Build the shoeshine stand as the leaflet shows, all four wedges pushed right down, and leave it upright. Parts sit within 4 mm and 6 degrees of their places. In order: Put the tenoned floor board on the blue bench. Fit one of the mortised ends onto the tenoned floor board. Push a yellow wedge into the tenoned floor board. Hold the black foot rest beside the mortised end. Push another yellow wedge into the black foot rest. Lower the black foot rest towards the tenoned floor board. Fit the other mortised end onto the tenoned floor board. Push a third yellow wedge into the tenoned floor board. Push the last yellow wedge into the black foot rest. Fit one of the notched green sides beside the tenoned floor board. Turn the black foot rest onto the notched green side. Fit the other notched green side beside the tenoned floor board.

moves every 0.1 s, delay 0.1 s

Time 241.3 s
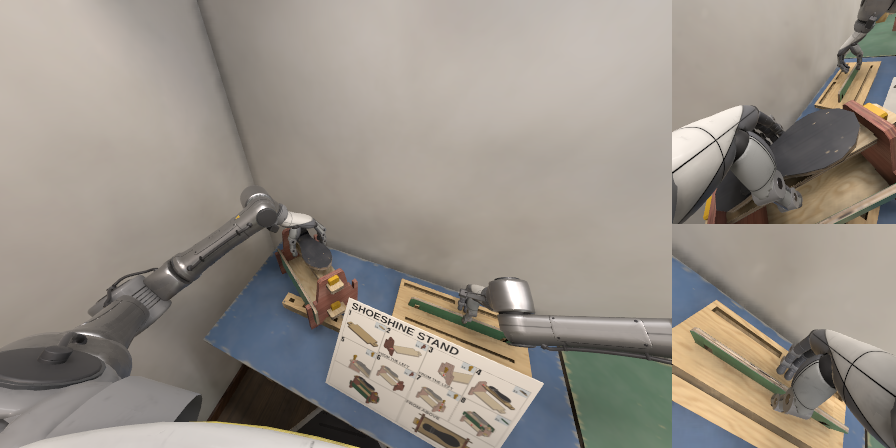C545 R607678327490597476539526589030t515527634i525574635m507573636r489574631e650566265 L482645368512597478416498446082t511498634i525400635m506399636r488399631e397614303

Lt502489500i500511500m500510500r500510500
Lt502489500i500511500m500511500r500511500
Lt502489500i500511500m500511500r500511500
Lt502490500i500511500m500511500r500511500
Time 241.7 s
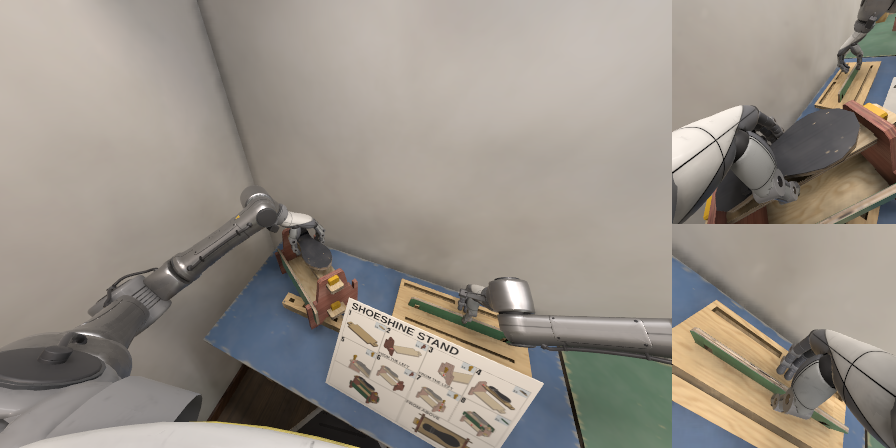C545 R607678327490597476539526589030t515527634i525574635m507573636r489574631e650566265 L482645368512597478416498446058t513486634i525412635m506411635r488410631e397614303

Lt500500501i500499500m500511500r500511500
Lt500497500i500503500m500499500r500504500
Lt501485497i499509498m500499499
Lt502473494i499517497m500502499
